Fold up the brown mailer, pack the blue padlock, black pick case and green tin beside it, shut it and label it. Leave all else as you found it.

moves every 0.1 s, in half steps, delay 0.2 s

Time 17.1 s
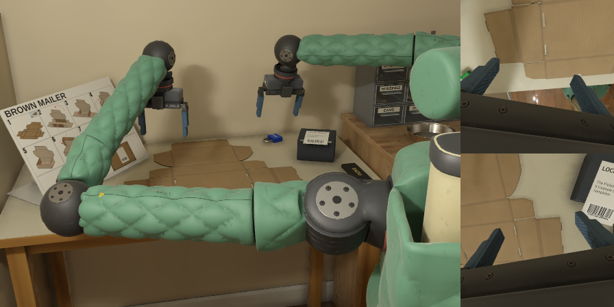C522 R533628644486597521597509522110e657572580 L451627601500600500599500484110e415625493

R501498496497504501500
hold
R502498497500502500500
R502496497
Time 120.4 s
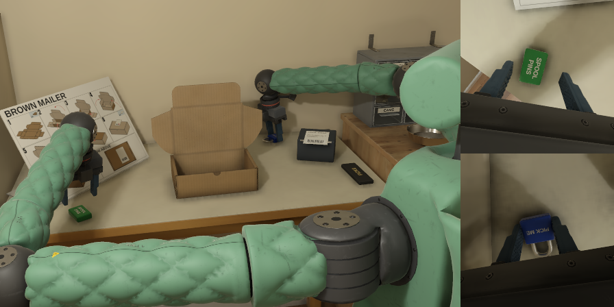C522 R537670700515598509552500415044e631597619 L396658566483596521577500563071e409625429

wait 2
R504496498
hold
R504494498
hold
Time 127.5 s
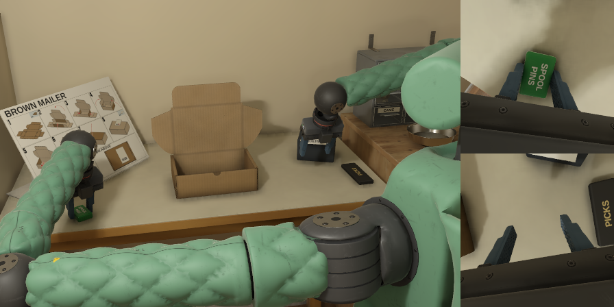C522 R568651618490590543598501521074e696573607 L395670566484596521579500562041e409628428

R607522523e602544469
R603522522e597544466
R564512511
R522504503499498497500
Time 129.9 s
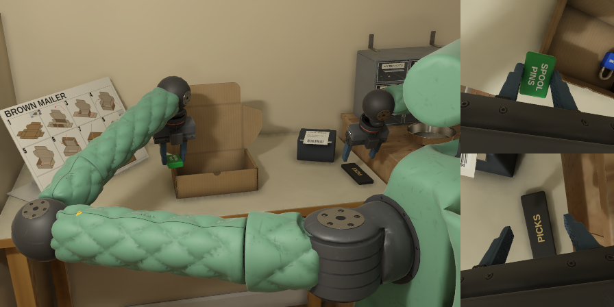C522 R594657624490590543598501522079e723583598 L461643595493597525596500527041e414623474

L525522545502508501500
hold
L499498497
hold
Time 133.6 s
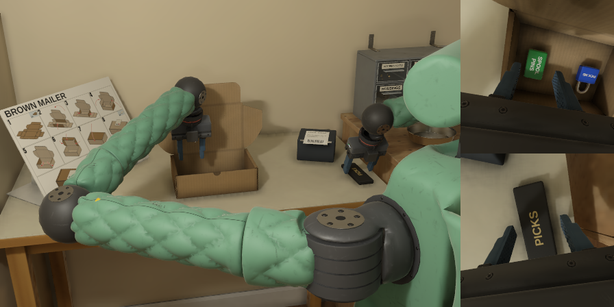C522 R594669623490590542598501521058e721587601 L462644606497596527599500512050e416623481

L398464447508528498500
L397464446507530497500
R503496499500500500493 L408466454507526497500
L445478471504516501500
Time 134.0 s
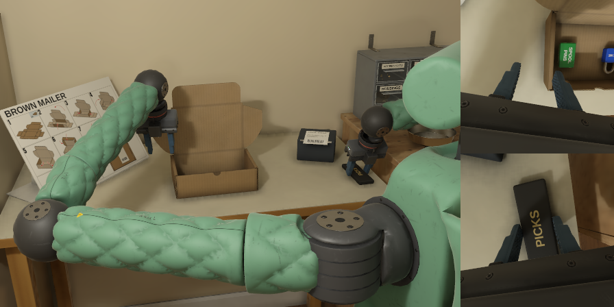C522 R594669623490590543598500521048e721588601 L440636595506594533599497490050e411623462

L485492490
hold
hold
R501498498
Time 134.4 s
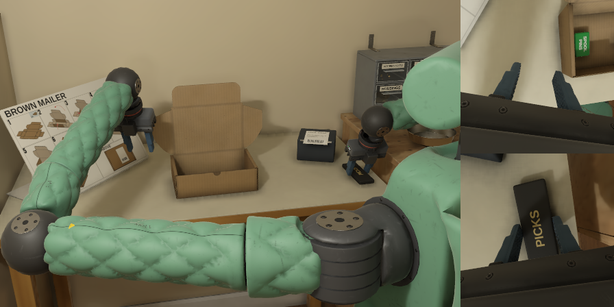C522 R594669623490590542598500521047e721588601 L435635593507594534599498485050e410623456

hold
hold
R499498497 L503496499
hold
hold
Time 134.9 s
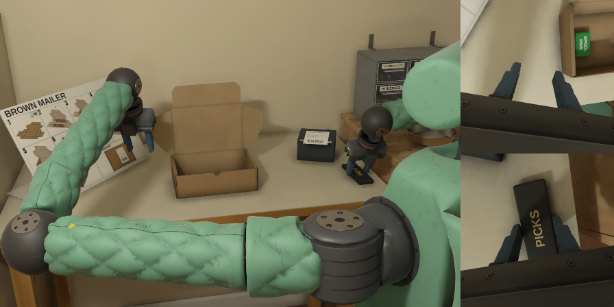C522 R593669623490590542598500521047e721588601 L435635592507594533599498485050e410623456

hold
R491452496e484476502
R474412492e473454501
R441418485e431448517 L502496497
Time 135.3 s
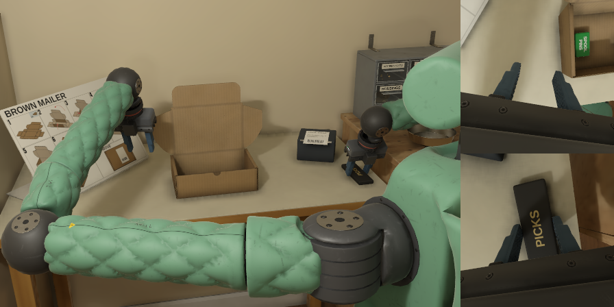C522 R592666623490590542598501521047e720586601 L435635593507594533599498485050e410623456

R409450478e396454534
R391468476e375460540
R390472475e370464534
R392472474502500501500e374466527
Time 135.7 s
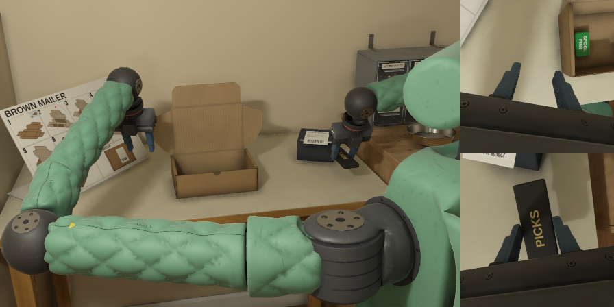C522 R574653619491590542598500521047e702575606 L435635593507594533599498485050e410623456

R393468473e375474523 L504494498500500500500
R395470474e378480518 L504494498
R392472474499502502500e377482512
R391474476e376486507
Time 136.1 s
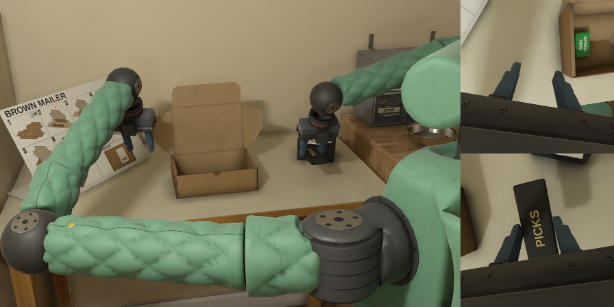C522 R550647614491590543598500521047e676567610 L435635593507594533599498485050e410623456

R390472478e379490502
R392478486e381498498
R389484494502500501500e380504497
R389492501e382510494
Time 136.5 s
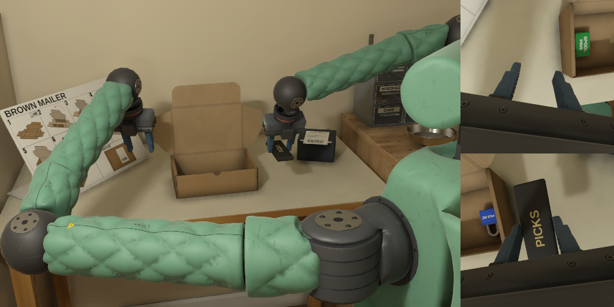C522 R522642610492590542598500520047e651563610 L435635592507594533599498486050e410623457

R389494505e383518492
R390494507e383524488
R392498508e388526484
R402516510e396536487 Le502500508
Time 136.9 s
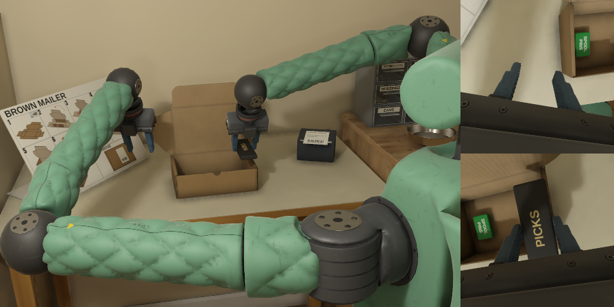C522 R498642611492590543598500519047e627564608 L435635593507594533599498485050e410623457

R420530512502502501500e410544491
R457524510e443534496
hold
R506496502
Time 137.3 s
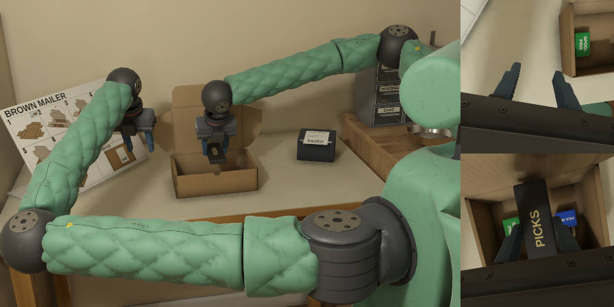C522 R483647613492590543598500518047e611569605 L435635593507594533599498485050e410622457

hold
hold
hold
hold
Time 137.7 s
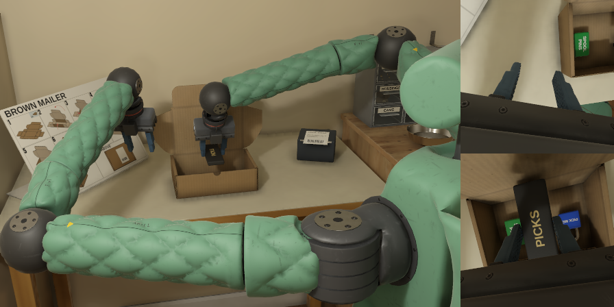C522 R483647613492590543598500518047e611569605 L435635592507594533599498485050e410622456

R504496501
R504496501
hold
hold
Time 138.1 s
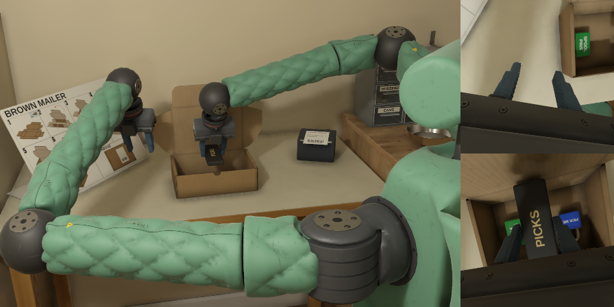C522 R483647613492590543598500518047e611569606 L435635593507594533599498485050e410622456

R503528499 L503496499
R504558498
R503570499e477546509
R502566501e478542507
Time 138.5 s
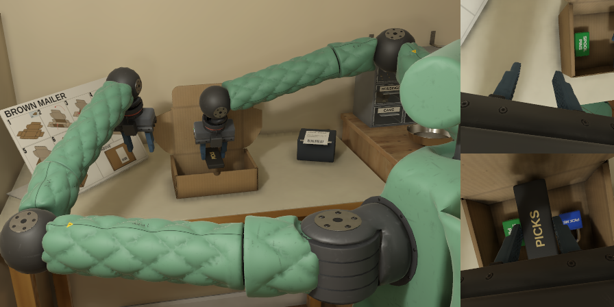C522 R483656613492590543598500518047e610573607 L435635593507594533599498485050e410622457

R502552501e481540507
R502536501e482534505
R502522501e485530504
R502514501500498500510e486524503
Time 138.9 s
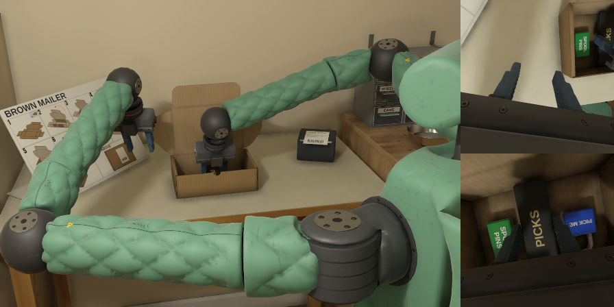C522 R483667614492590543598500518047e608579608 L435635593507594533599498485050e410622457

R502504501499500502509e488514499
Re488512499
R503496499500500500500
hold
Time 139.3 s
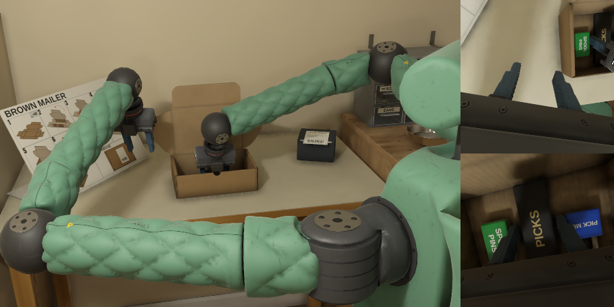C522 R483668614492590543598500518056e608580608 L435635593507594533599498485050e410622457

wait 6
R502496497
hold
hold
R503496499
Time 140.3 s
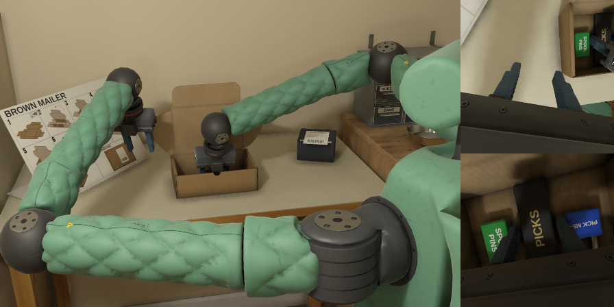C522 R483668614492590543598500519056e608580608 L435635593507594533599498485050e410622457

hold
R503488499 L504492501500502500500
R502452497 L512478508499514504500
R502412497e502470489 L519462515499526509500
R505390496e504458486 L524454518499532512500
R509392497500496500500e510462488 L523452520499534512500
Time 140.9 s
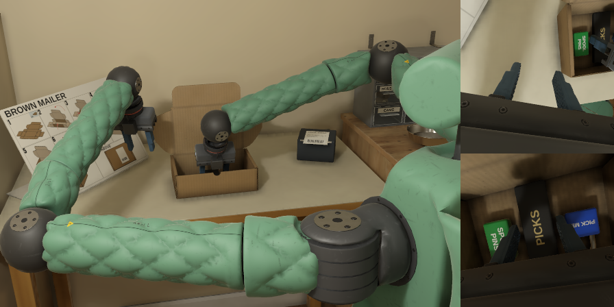C522 R483662614492590543598500519056e609575607 L436632594508594532598500478050e410621460

R532410502499478494500 L522454522499532512500
R557422509496458488497 L523456523497532512500
R568432514496450485500 L522454522497532512500
R572432511496446485500e574492515 L523456520499534512500
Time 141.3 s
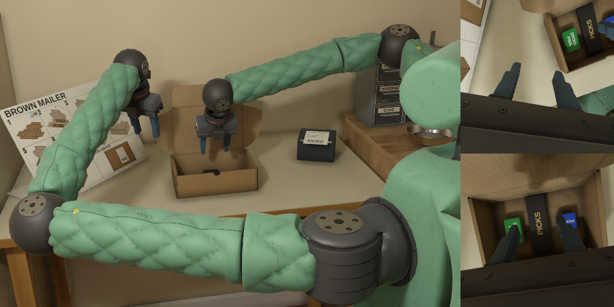C522 R488641614489590541595498530056e620566607 L441623598507595530589507455050e412617469

R571432509497446483500e573492512 L519460522499534509500
R568430509497448483500e567498511 L515466522497532508497
R570432510494448484500e565502510 L511474527497534505500
R569438512494448484495 L509482530496534502494
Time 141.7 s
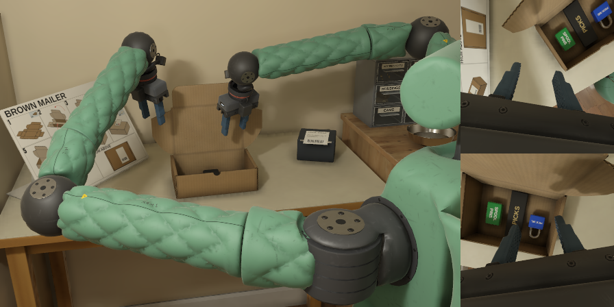C522 R505624617485593532571488569053e639563609 L445614604507596526572513432050e415612478

R562442519494448487500 L506488535494534501500
R548452525493448488495 L503494535493532500496e521492555
R529472536491446492500 L500500536493532500500
R512488544488446497495 L497504537492534497496
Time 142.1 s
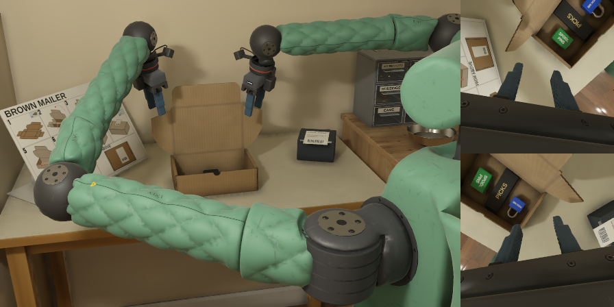C522 R516614620484596523543486589043e653564611 L446611610512597520554511417040e419610488

R501504553487448498500 L496508536491534496500
R493508558487448501497e478558519 L497506537492532497500e528486559
R492508545490458501500e472546513 L497502529494524498500e523476544
R496502528493470500500e472536510 L498496518497518498500e519480537
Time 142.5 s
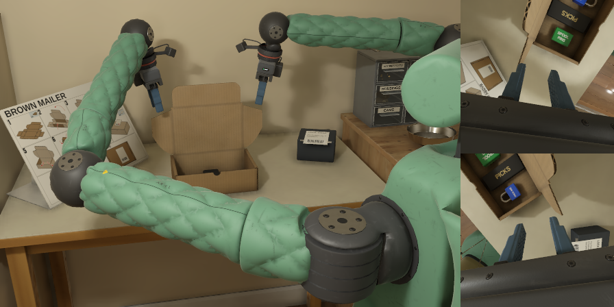C522 R518613632480598504499496600035e654574615 L445614620519598509529503404036e424608499

R498500518494480501500e475528510 L501494510498512499500
R499500512497488501500 L501496506499506502497
R501500506 L502498504500504500500
L504498501500502500500
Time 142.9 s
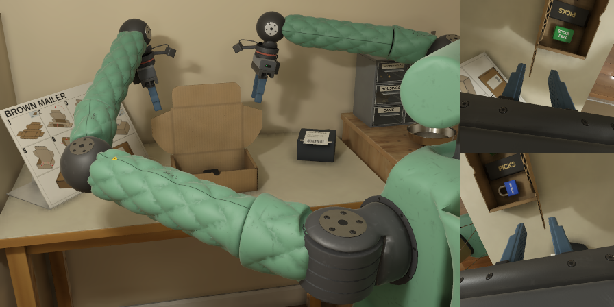C522 R516614637480598496482500598035e651578616 L444614623520598505519501402033e426604502

hold
hold
hold
hold
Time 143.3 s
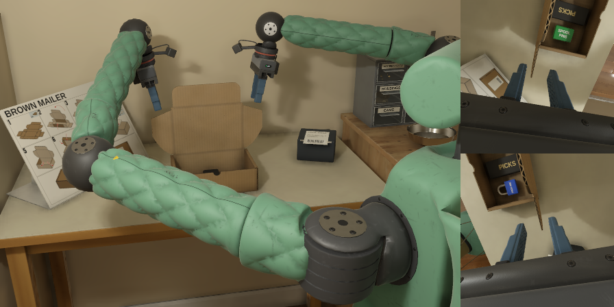C522 R516614638480598496481500598035e651578616 L444614623520598504518501402033e426605502

R498520499499500502495 L506520502500500500495
R494544498 L511544505498500499500
R490556501498500499500 L513558506497500501495
R490550501e478530507 L513552506
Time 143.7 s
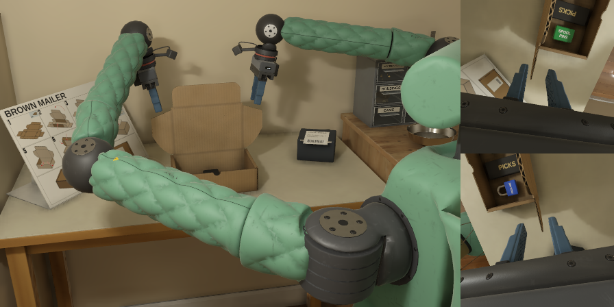C522 R515620638479598496481501598030e651581617 L445621624521598503518500402023e426607503

R497528498500500500495 L509528501500500500496
R502504497
R505494496499500502495
R504496498 L504494498500500500495
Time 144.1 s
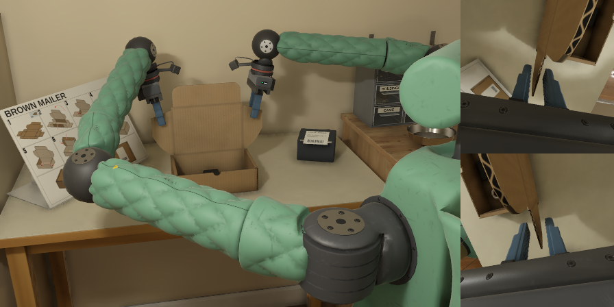C522 R514626638480598495481501598025e650584618 L446627625520598503518499402019e426611502

R502498501500500500495
L502498501500500500495
R501496498500500500495
L504496498500500500497
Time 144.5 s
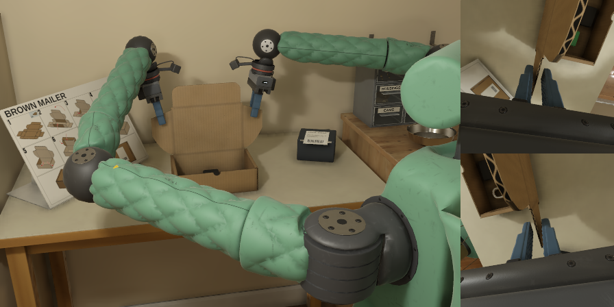C522 R514626638480598495481501598010e650584618 L446626625521598503518499402009e426611503

R504496498502500501497
L504496498500500500497
R503496499500500500497
hold
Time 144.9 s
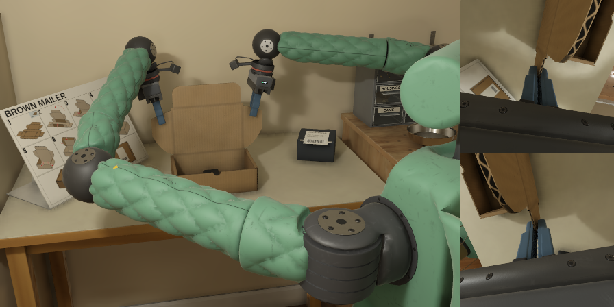C522 R514626638479598495481501598005e650584618 L446626625521598503519499402002e426611502

L503496499500500500504
hold
hold
R504496498500500500504
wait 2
R503496492500526500500 L506496492500474500500e499498502
R503496485500552500500 L507496486499448502500
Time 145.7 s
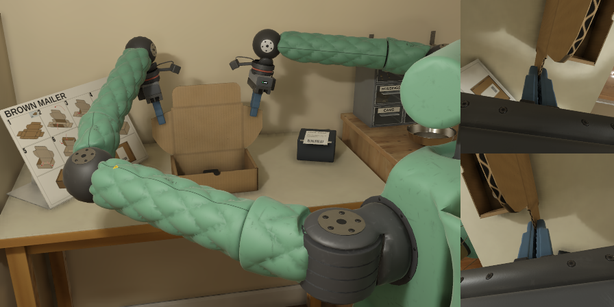C522 R514626638479598495481501598002e650584618 L446626625521598503518499402002e426611503

R500496481500560500500 L509496482500440500500
R499498483500562500500e484484492 L511496483500438500500
R498496484498562499500e479476488 L513496487499438502500e495502489
R497496483498562499500e475476491 L515496488499436502500e499496490
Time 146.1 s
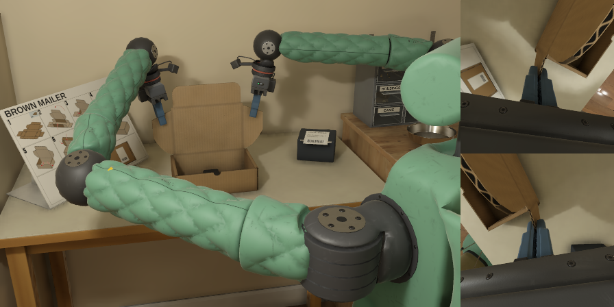C522 R514626635479598503517501599002e651578617 L447626622518598510552499415002e422611496

R496496485498562499500e469478492 L517496489499438502500e498498496
R493496486500562500500e463478490 L517496489499438502500e498500499
R490496486501562498500e459480490 L517496492500438500500e503498502
R490496486501562498500e456482487 L517496492500440500500
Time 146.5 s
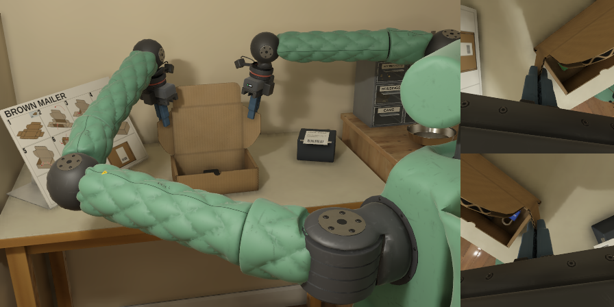C522 R512626631484598512565501576002e648571614 L450626619510598518588500453002e420610491

R489498483504562501500e457478486 L520498492504440501500
R492500480509562504500e456472483 L520498487512438501500
R490500479511562505500e454472482 L522500485514438500500
R490502479514556507500e454476482 L520502484517444499500
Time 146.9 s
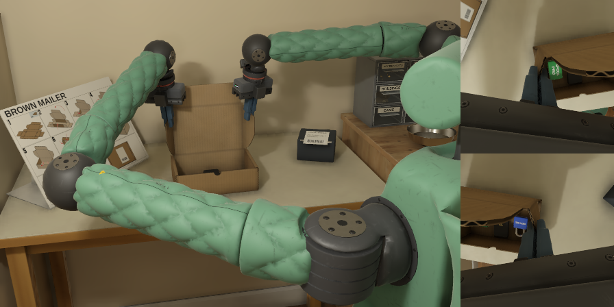C522 R510626629490597521590500544002e641563610 L453627618501597523600501492002e419609488

R500510471529536510500 L517510475531462501500
R508518459546514511500 L514520461546486506500
R512526453553502511500 L509526453554498509500
R511532454556500510500e463466473 L508532455556500510500
